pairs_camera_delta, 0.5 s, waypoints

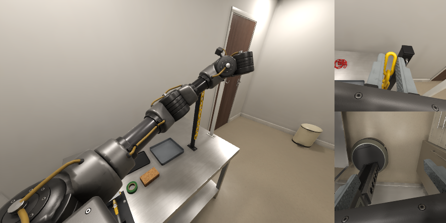R 474 199 -24, 0 89 45, 80 27 -54, 110. L 204 -189 615, -38 -5 92, 91 -21 36, 20. Base. Head 37 27. Camera 706, 0 -89 -45

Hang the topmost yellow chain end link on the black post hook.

R: position x=+0 y=+0 z=+0 | L: position x=+57 y=+53 z=-12 rotation rx=+0.8 ry=+0.5 rz=+1.5 grip=-20 | base forward=+0 left=+0 turn_left=+0.0
